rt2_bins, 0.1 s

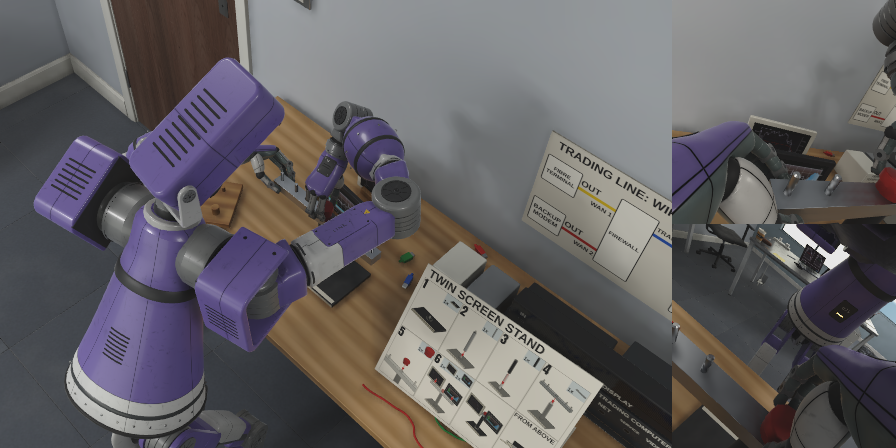R 430 -104 1017, -1 2 -100, -100 8 1, 35, tips 16 21 125, 24 71 125, 7 72 125, -10 40 66. L 466 41 983, -18 -80 -58, -98 22 0, 28, tips 15 -25 124, 21 -68 125, 4 -68 125, -12 -63 121. Base. Camera -533 -695 2320, 55 32 -77, 54 -84 3

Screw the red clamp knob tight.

0 127 128 128 128 128 94 209 128 133 127 128 125 128 128 125 128 128 128 126 128 128 128 128 128 128 219 128 128 128 128 128 128 128 128 128 128 128 128 128 128 128
